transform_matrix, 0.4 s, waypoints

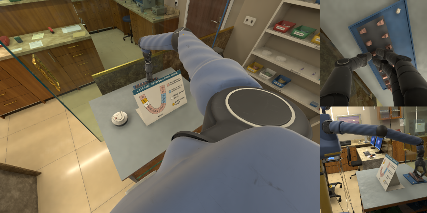R 868 -677 922, -6 1 -100, -75 66 5, 4, tips 0 -16 176, 15 15 178, -15 8 177. Base. Head -45 52. Camera 112 -63 1727, 43 -43 -79, -71 -71 0
matrix: -0.657 -0.752 -0.056 0.868 -0.753 0.658 0.014 -0.677 0.026 0.052 -0.998 0.922; gripper: 0.004; thumb: 0.000 -0.016 0.176; index: 0.015 0.015 0.178; middle: -0.015 0.008 0.177
base: 0.000 0.000 0.000
head: -0.787 0.906

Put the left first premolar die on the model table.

matrix: -0.651 -0.757 -0.056 0.868 -0.759 0.651 0.013 -0.677 0.027 0.050 -0.998 0.927; gripper: 0.000; thumb: 0.000 -0.012 0.175; index: 0.015 0.010 0.176
